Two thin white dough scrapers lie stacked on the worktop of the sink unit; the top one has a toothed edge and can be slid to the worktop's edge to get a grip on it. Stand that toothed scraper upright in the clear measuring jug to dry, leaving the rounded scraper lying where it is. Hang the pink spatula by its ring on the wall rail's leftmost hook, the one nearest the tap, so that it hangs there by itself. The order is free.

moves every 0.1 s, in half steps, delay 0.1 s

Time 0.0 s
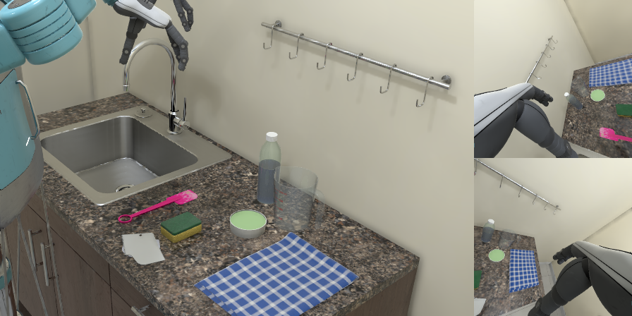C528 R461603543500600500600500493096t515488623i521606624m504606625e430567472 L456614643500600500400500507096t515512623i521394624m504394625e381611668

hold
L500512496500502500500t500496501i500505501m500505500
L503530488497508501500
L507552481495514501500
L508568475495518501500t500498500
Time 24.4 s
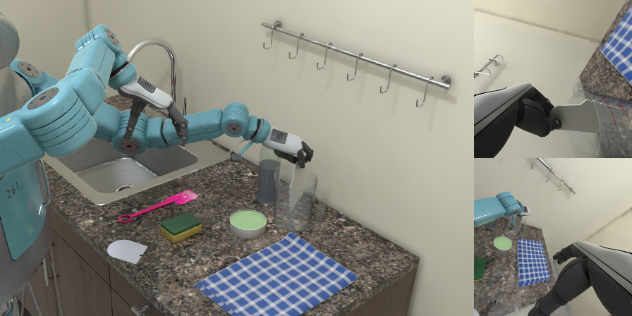C528 R461645543500600500600500493096t515488623i521606624m504606625e432605472 L549694607548577542415529545000t514459623i521450625m503446626e436677611

L500548500m503517490
L500538500
L500526500
L500518500t508463478i498529482m502514491
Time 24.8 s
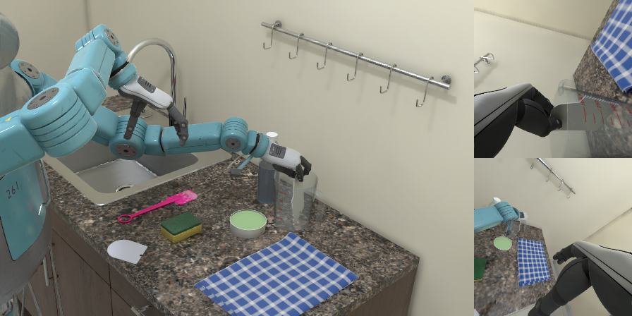C528 R461645543500600500600500493096t515488623i521606624m504606625e432605472 L549704607548577542415529545000t515459624i521450625m504448625e435681610

L500510500
L500506500
hold
Lm501513492
hold
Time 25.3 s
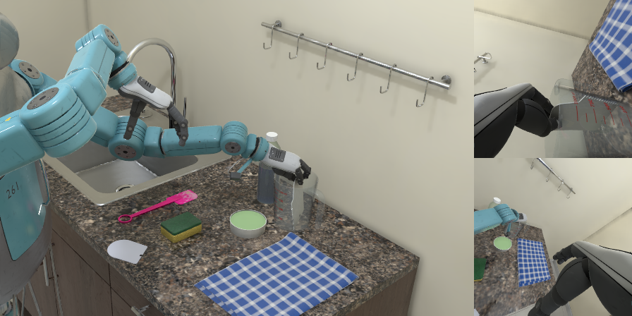C528 R461645543500600500600500493096t515488623i521606624m504606625e432605472 L549705607548577542415529545000t515459624i520450625m504448625e435681610

hold
Lm498510494
Lm497509495
Lt504478491i499517492m499505498
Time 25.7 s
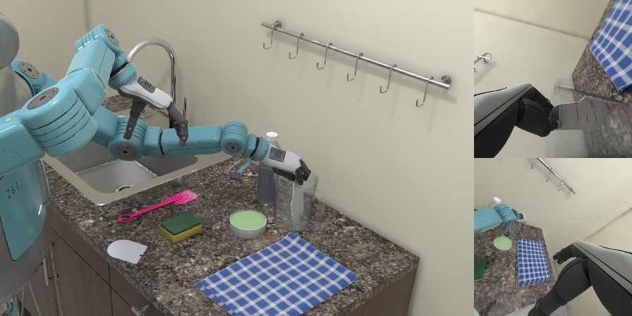C528 R461645543500600500600500493096t515488623i521606624m504606625e432605472 L549705607548577542415529545000t515459624i521450625m507448625e435681610

Lt501498499i500502499m501502499
Lt501501500i500499500m502500500
Lt501502500i500499500m501499500
Lt501501500i500499500m501498500
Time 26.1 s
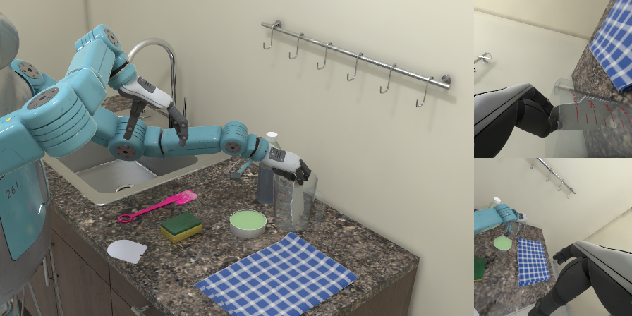C528 R461645543500600500600500493096t515488623i521606624m504606625e432605472 L549705607548577542415529545000t515461624i520448626m507446626e435681610

Lt501502500i500498500
Lt500508500i500488500m500492499
L500500500t500509500m499492500
Lt500505500i501492500m497494500
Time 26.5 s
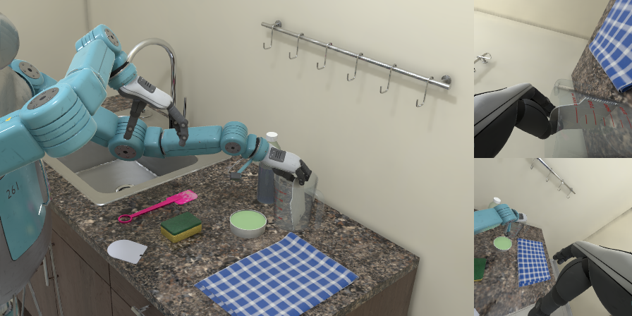C528 R461645543500600500600500493096t515488623i521606624m504606625e432605472 L549706607548577542415529545010t515466624i520442626m508441625e435681610

hold
L500494500m498499500
L500484500
L500472500m499500500
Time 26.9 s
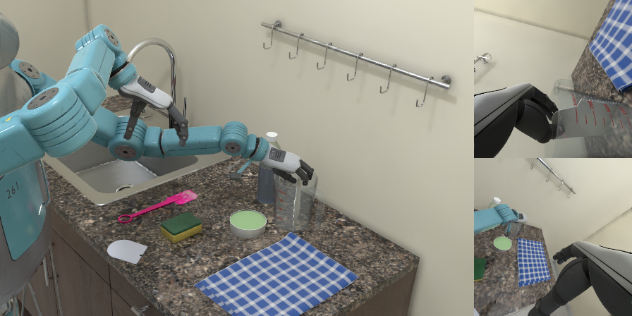C528 R461645543500600500600500493096t515488623i521606624m504606625e432605472 L549705607548577542415529545018t515470624i521437626m505437625e435681610

L500460500
L500450500
L499444502
L500446500
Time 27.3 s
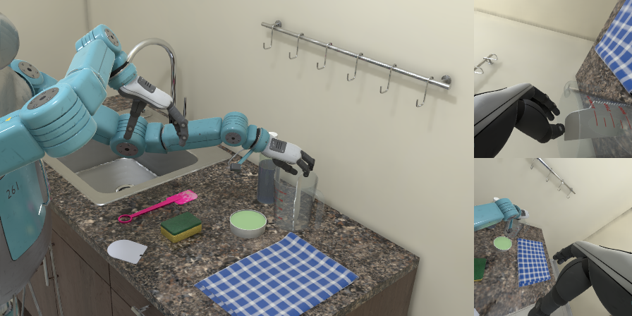C528 R461645543500600500600500493096t515488623i521606624m504606625e432605472 L549697607548577542415529545018t515470624i521437626m504437625e435679611

L500454500
L500470500
L502484501498500499500
hold
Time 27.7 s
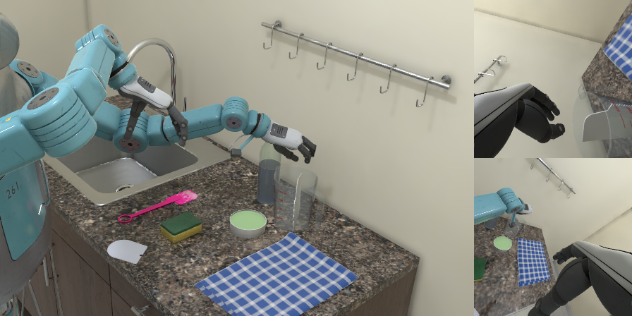C528 R461645543500600500600500493096t515488623i521606624m504606625e432605472 L549688607548577542415529545018t515470624i521437626m504437625e437676612

hold
hold
L484496488503508499500t500505501i500495500m500494500
L465488477503518499500t500509501i500491500m500491500
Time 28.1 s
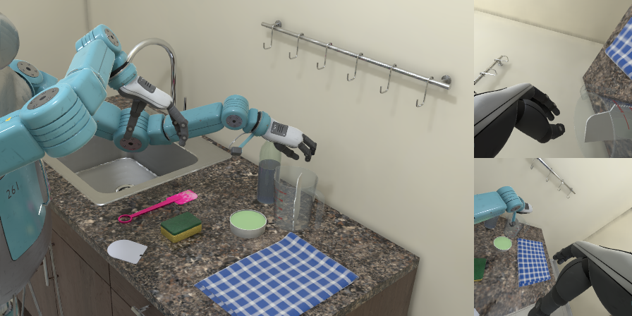C528 R461645543500600500600500493096t515488623i521606624m504606625e432605472 L548687607549577541416529545018t515470624i521437626m504437625e437676612

L448484467503528499500
L435484457504534500500t500505500
L416498449504540505500
L402514445504542509500
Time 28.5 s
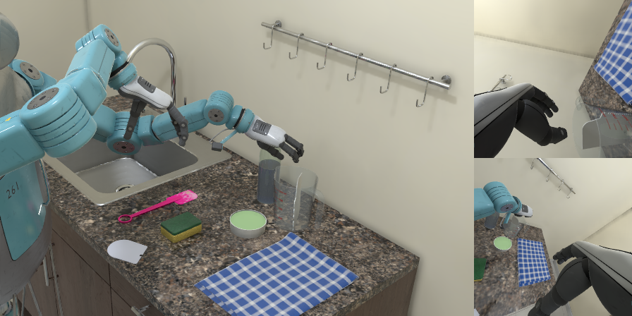C528 R461645543500600500600500493096t515488623i521606624m504606625e432605472 L537684599557576532427528563035t515478625i521428626m504428625e431681619

L394528447502542513500
L393536449502540517500
L394540452502538520500
L395542454503536523500
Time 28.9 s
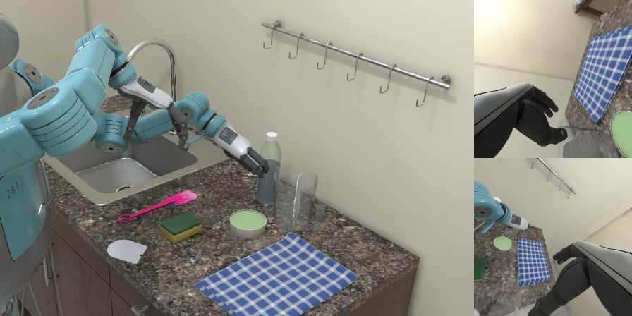C528 R461645543500600500600500493096t515488623i521606624m504606625e432605472 L512691587556581516449519584035t515478625i521428626m504428625e418688631

L393542458502534524500
L392542460501532526500
L391540464502530529500e468510519
L392540467502530529500
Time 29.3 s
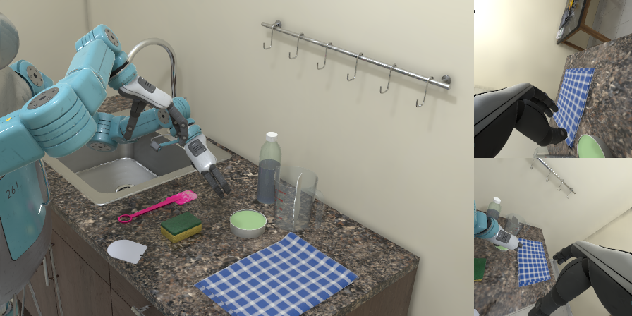C528 R461645543500600500600500493096t515488623i521606624m504606625e432605472 L489700578544590506466510594035t515478625i521428626m504428625e411690636

L391538469502530529500
L388538469503528530500
L387536471502528532500
L389536472502526532500
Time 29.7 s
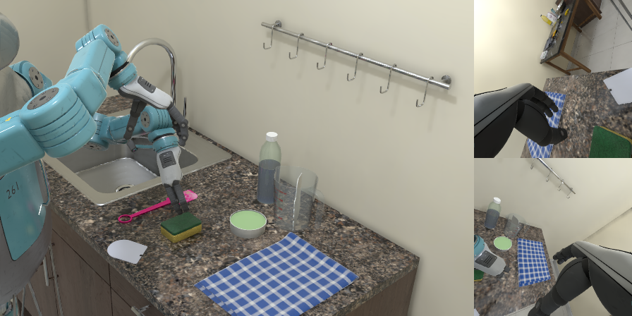C528 R461645543500600500600500493096t515488623i521606624m504606625e432605472 L465708572526597501485503599035t515478625i521428626m504428625e405691640

L388536474502526532500
L390536478502526532500e476514502
L406546482501522526500
L429556486500516521500
